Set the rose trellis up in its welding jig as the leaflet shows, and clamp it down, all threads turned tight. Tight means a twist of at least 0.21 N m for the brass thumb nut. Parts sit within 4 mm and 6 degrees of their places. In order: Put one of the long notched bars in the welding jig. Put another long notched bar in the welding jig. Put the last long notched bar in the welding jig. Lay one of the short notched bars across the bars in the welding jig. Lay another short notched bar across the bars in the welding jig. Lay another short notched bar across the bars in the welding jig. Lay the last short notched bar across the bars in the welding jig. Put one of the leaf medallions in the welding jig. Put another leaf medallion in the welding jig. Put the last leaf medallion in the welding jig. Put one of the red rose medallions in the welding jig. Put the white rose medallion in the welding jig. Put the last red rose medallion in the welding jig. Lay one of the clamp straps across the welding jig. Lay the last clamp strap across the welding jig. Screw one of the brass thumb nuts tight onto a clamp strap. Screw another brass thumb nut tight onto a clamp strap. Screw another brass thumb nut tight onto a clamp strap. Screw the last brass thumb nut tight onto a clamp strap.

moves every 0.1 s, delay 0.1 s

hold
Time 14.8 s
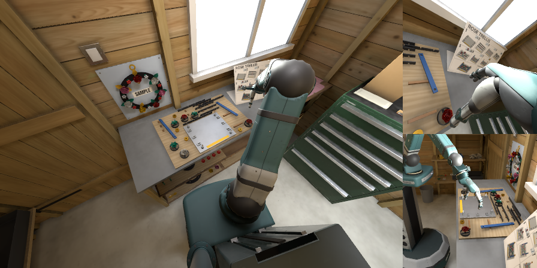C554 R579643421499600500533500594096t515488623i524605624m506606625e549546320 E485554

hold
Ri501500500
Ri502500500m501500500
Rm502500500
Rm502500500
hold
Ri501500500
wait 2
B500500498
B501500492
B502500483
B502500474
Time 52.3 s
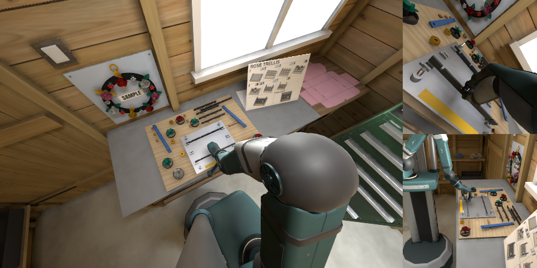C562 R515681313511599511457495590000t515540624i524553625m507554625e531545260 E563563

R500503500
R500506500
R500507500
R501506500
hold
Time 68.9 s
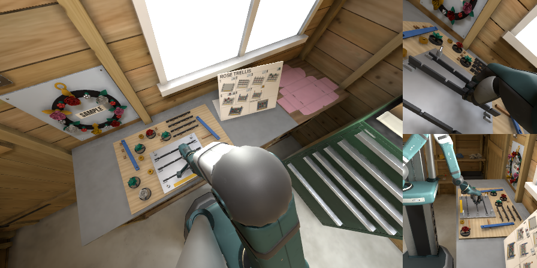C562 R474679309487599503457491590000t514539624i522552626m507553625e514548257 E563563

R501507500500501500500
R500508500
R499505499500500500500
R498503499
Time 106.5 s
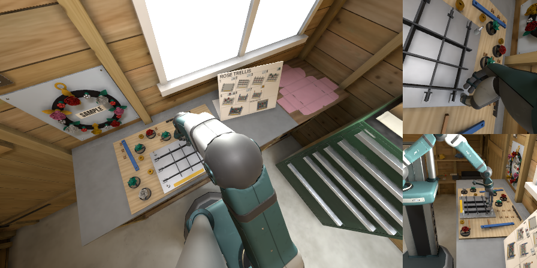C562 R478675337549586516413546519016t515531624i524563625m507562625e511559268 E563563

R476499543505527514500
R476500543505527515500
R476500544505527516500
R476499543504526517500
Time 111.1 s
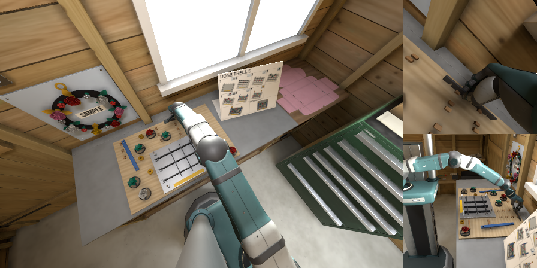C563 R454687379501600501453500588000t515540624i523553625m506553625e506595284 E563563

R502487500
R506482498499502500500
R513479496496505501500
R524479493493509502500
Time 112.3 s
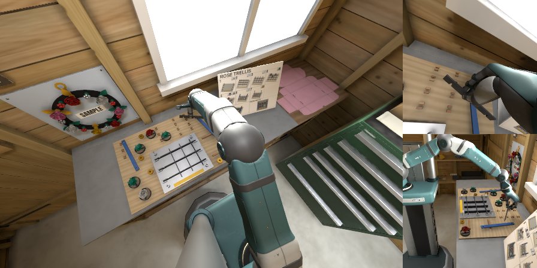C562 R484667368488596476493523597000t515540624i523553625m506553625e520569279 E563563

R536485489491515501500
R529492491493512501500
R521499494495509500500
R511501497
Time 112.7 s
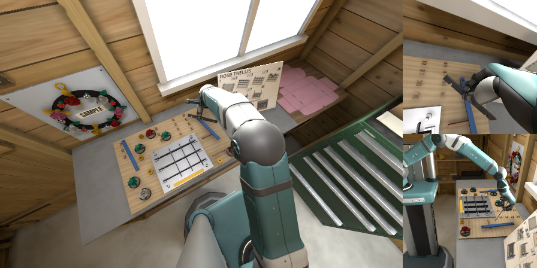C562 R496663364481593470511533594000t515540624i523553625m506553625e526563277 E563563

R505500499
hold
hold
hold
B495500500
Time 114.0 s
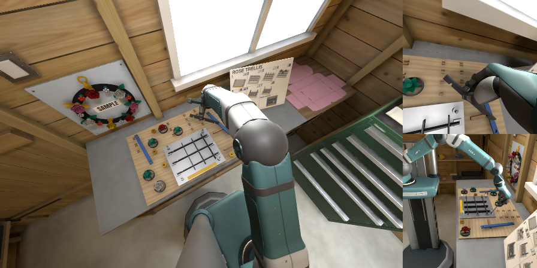C563 R498663363480593469513534593000t515540624i523553625m506553625e527562277 E563563

B431501499
B428501499
B426500501
B426500502
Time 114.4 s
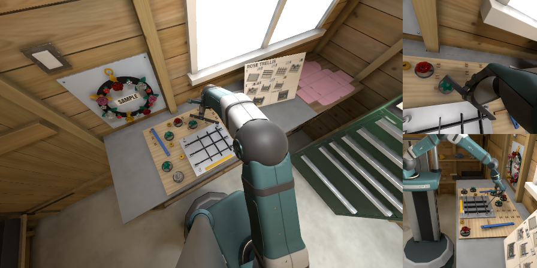C563 R498663363480593469513534593000t515540624i523553625m506553625e527562277 E563563

B427500501
Rt501517493 B429500500
B431500501
B435500501
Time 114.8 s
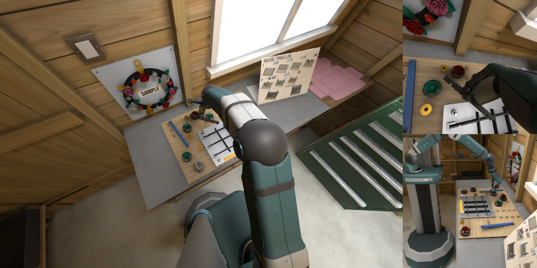C562 R498663363480593469513534593000t515540624i523553625m506553625e527562277 E563563

B440500501
B447500500
B454500500
B462500500
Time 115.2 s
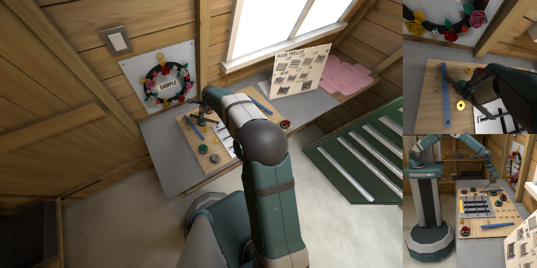C562 R498663363480593469513534593000t515540624i523553625m506554625e528562277 E563563

B470500500
B479500500
B488500501
hold
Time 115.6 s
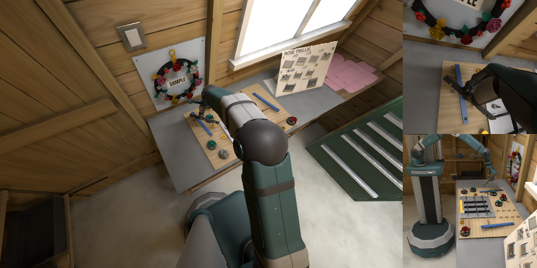C562 R498663363480593469513534593000t515540624i523553625m506554625e528562277 E563563

hold
hold
hold
R514499498498506500500 B500500500
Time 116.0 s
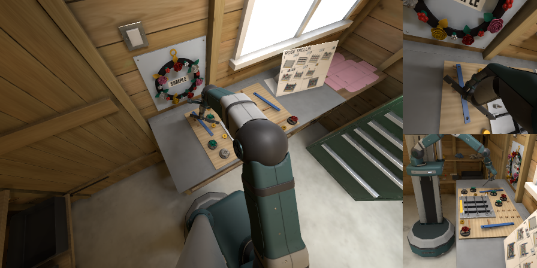C563 R498663363480593469513534593000t515540624i523553625m506554625e527562277 E563563

R529500496495512501500
R540500495493516501500
R543500494492517501500
R544499494493518501500
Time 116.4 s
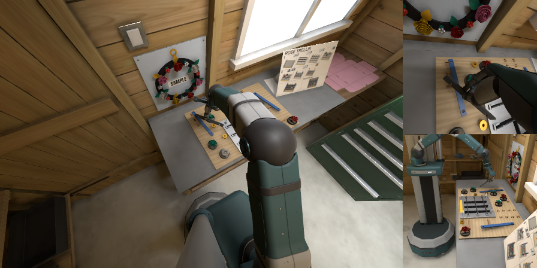C562 R507663362475591466525540588000t515540624i523553625m506554625e531561277 E563563

R544500494493518501500
R544500494492518501500
R544500494492518501500
R544500494493518501500
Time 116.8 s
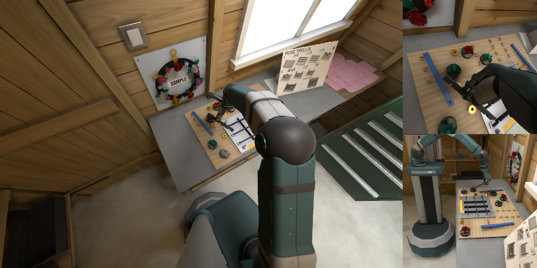C562 R525663359464586465546549574000t515540624i523553625m506554625e539560277 E563563

R544500493493518501500
R543500493493519501500
R541502494493518501500
R535510494494515501500
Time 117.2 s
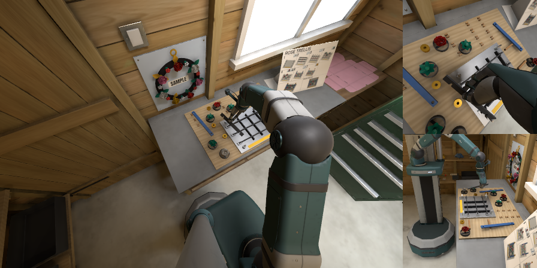C562 R542663357453582468562556554000t515540624i523553625m506554625e547560278 E563563

R527519496495512501500
R515526498497507500500
R506526499
R501516499
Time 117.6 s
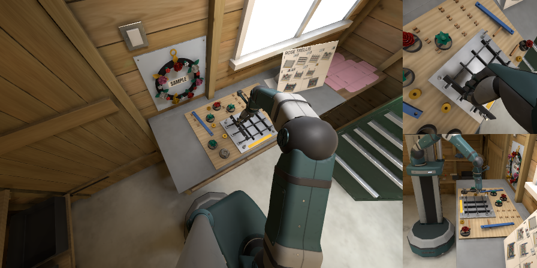C563 R553670355447580471570560538000t515540624i523553625m506554625e553565281 E563563

R500506499
hold
hold
hold
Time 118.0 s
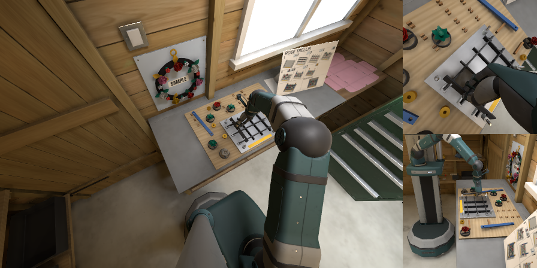C563 R554675355447580471570560538000t515540624i523553625m506554625e553567282 E563563

hold
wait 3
R499508500498500500500
R499516500496500500500
R499517500496500500500
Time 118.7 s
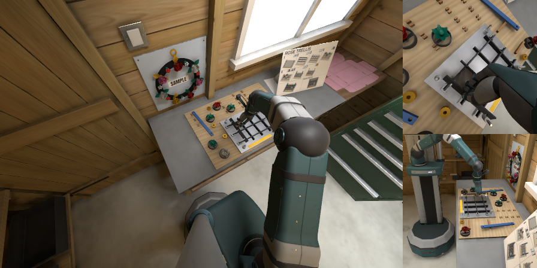C562 R553676355447579470570561537000t515540624i523553625m506554625e553568283 E563563

R500512499
R500508499
R500507500500500500500
R500507500
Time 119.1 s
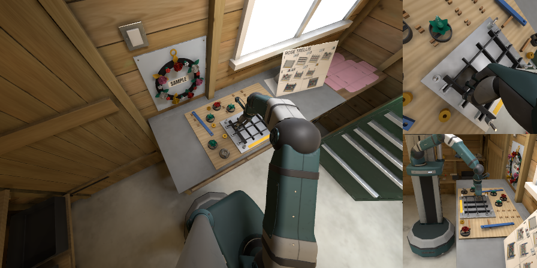C562 R553681355447578467570562536000t515540624i523553625m506554625e554573285 E563563

R500506500
R500503499
hold
hold
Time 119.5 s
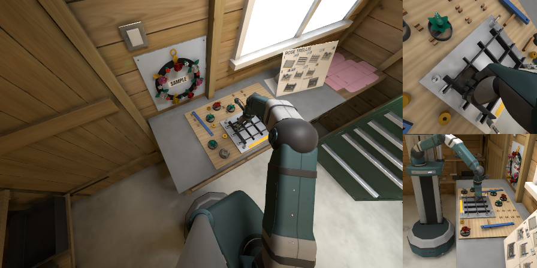C562 R553684355447578467570562536000t515540624i523553625m506554625e554574286 E563563

R500500500
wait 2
Rt501512496i499494498m499492497
Rt500504499i500498500m500497499
Rt500499500i500501500m500501500
Rt500497500i500503500m500503500
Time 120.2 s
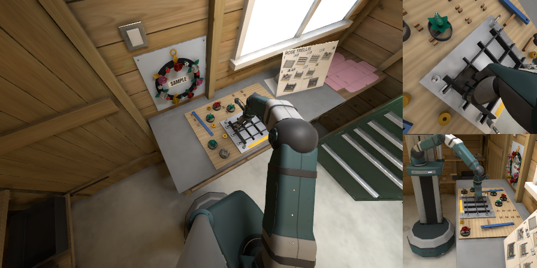C562 R553684355447578467570562536000t515539624i524554625m506554626e554574286 E563563

Rt500495499i500505499m500505499
Rt500496500
Ri500504500m500504500
hold
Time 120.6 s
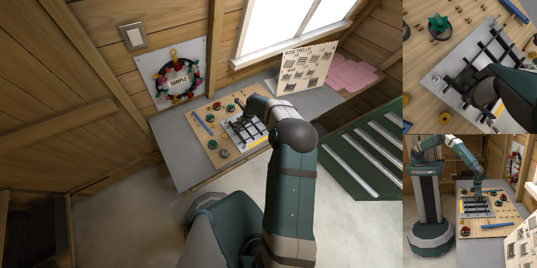C562 R553684355447578467570562536008t514535623i524558625m506558625e554574286 E563563

hold
Rm500502500
hold
R500499499
R500498499m500502501
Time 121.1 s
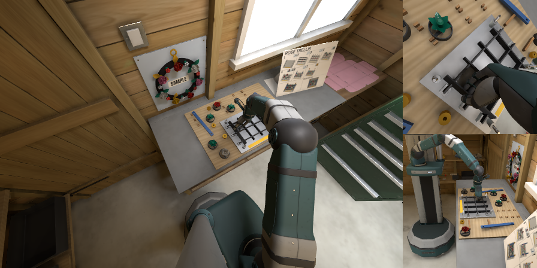C562 R553684355447578467570562536011t515534624i524560625m506560625e554574286 E563563

R499496499
R498495499
R498494499m500499500
R500492499t500499500i500501500
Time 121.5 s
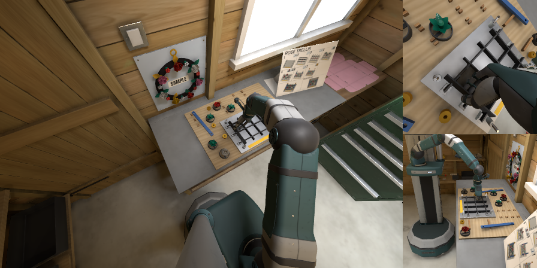C562 R552682355447578467570562536012t515534624i524560625m506562626e553573285 E563563

R500484500
R500475500
R500472500
R500476500
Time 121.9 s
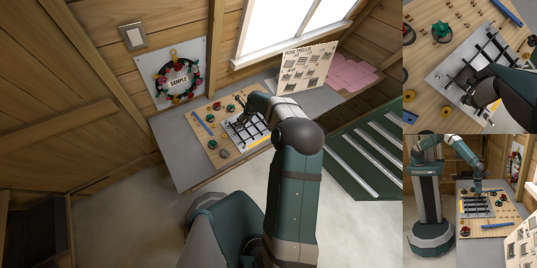C563 R552676354447578467570562536013t514533624i524561625m506561625e553570283 E563563

R501486500t501500500
R500494500
hold
hold
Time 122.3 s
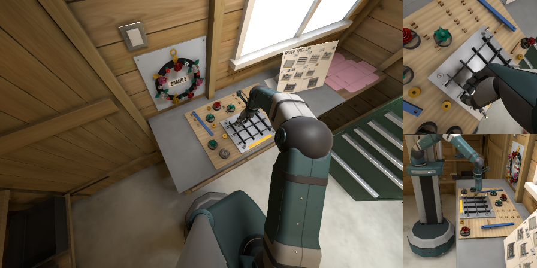C562 R552669354447578467570562536013t515533624i524561625m506561625e553566281 E563563

hold
Rt500495501i500507502m500497497
Rt499482503i498521504m499487485
Rt499466502i497534502m499482467
Rt500463499i494536497m500488459
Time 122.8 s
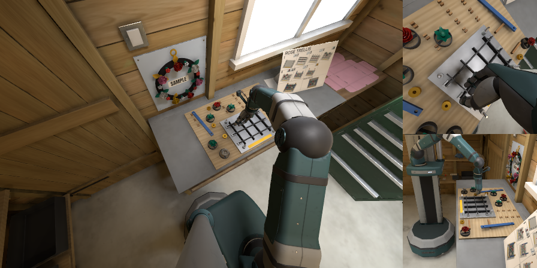C562 R552669354447578467570562536025t515523626i523575629m506552616e553566281 E563563

Rt501471496i495525495m501496469
Ri494512496m501500483
Rm501499494
Rm500500495
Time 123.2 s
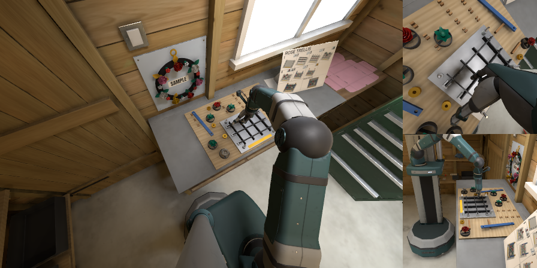C562 R552669354447578467570562536070t515489624i517605624m506544578e553566281 E563563

R499500500500498500500t500506501i499495501
R494500504503492500500t500511501i500483501
R487499508507485500500t500515501i500484501
R480499512510479499500t500512500i500487500
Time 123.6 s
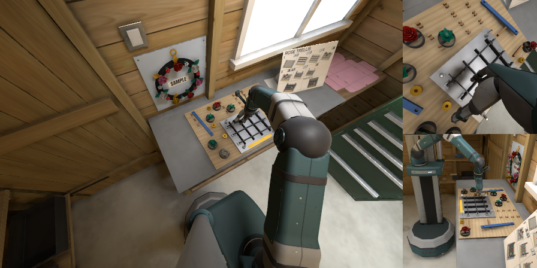C562 R551670356449579466567561542058t515496624i515594625m506544575e552566281 E563563

R475499514512474498500t500512500i500488500
R474499514513472497500t500512500i500488500
R473498514514471496500t500512500i500495500
R473498515514472496500t500504500i500496500
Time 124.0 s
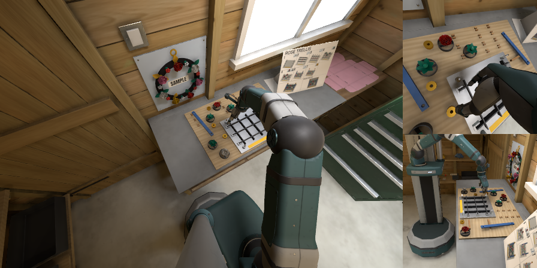C563 R542669361465586464547550573035t515511625i515579625m506544575e547565281 E563563

R472499514513472495500t500502500
R472500514514472494500t500502500
R472499514514472493500t500502500i500497500
R472499513514473492500t500509499i501490499m500500497
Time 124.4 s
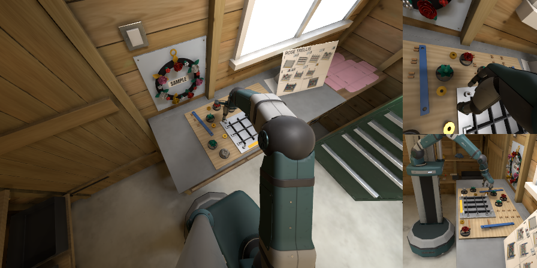C563 R531669368487595471515530594030t515515625i515577625m506544574e542564280 E563563

R472499513515474492500t500503500i500496500m500500499
R472499513515474491500t499500500i500502500m500500501
R471500512515474490500t500497500m500500502
R473504511515476490500
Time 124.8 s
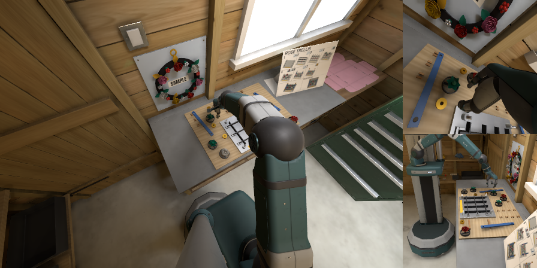C562 R521669374507599490480511597025t515519624i515574625m506544574e536563280 E563563

R476509510513480491500
R485517506508488494500
R494522502504495498500
R499516500
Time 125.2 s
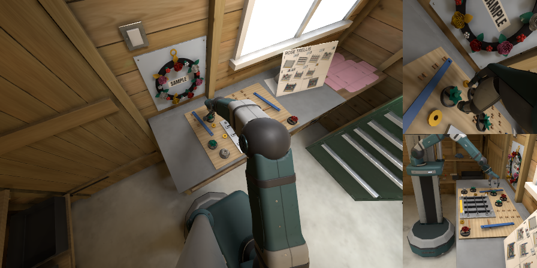C562 R514674378518598508458500591027t515517624i515576625m506544574e532566281 E563563

R499506499500500500500
hold
hold
hold
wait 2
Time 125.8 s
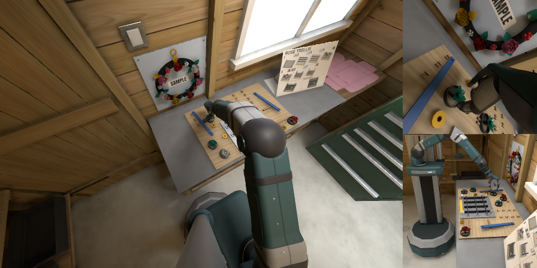C562 R513677378518598508458500591027t515517624i515576625m506544574e531568282 E563563

hold
R501500500
hold
R500502500
R500510501500502501500
R500518501499503502500
R500521501499503502500
R500518500
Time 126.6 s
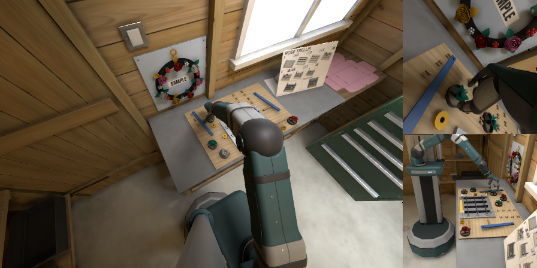C562 R513681378517598507460500592027t515517624i515576625m506544574e531571284 E563563

R500510499
R500504500
R500500500
Rt500505500i500495500
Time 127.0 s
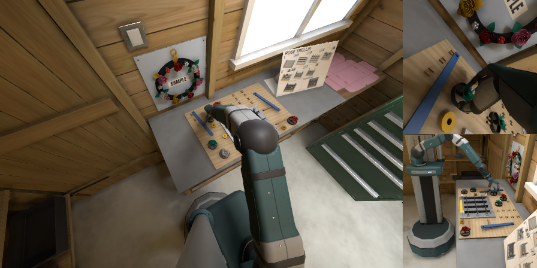C562 R513686378516598507461500592027t515517624i515576625m506544574e531574285 E563563

hold
Rt500505500
Rt500504500i500496500
Rt500503500i500496500
